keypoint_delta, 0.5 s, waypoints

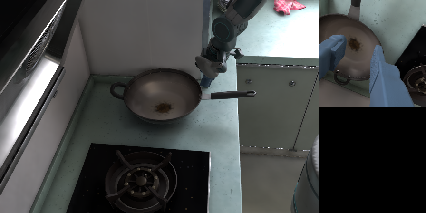R 118 741 900, -20 96 20, -10 18 -98, 42. Camera 967, -3 68 73, 100 5 0

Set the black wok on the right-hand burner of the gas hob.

R518570472439470513500499533
